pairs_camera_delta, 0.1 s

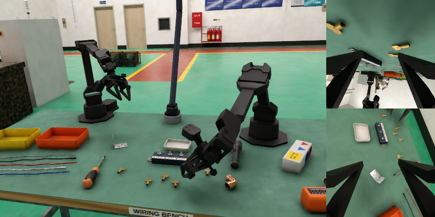R -171 -44 1115, 46 86 -21, -42 0 -91, 66. L 92 210 871, -39 56 73, -72 31 -62, 66. Camera 1391, -5 -94 -33

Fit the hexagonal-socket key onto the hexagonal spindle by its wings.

R: position x=+0 y=+0 z=+0 | L: position x=-3 y=+8 z=-2 rotation rx=-1.5 ry=+2.1 rz=+3.0
